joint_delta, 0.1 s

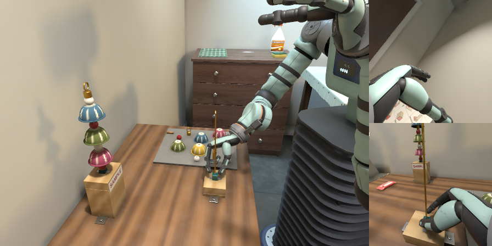R joints 38 11 -47 96 13 -75 127, 525 71 59, 29 66 -69, 91 -41 0, 7, tips 13 25 105, 13 54 105, 5 36 62. L joints 44 18 18 131 19 -81 105, 545 315 475, 94 -35 1, -33 -88 -34, 81, tips 13 10 103, 18 -89 104, 3 -90 105. Torso joints 234. Base. Camera 690 601 483, -13 -88 -45, -99 16 -1

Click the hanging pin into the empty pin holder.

R498501499500498502500493t500506500i501495500m500500500 L500500500500500501500500t500500500m500500500 B500500500
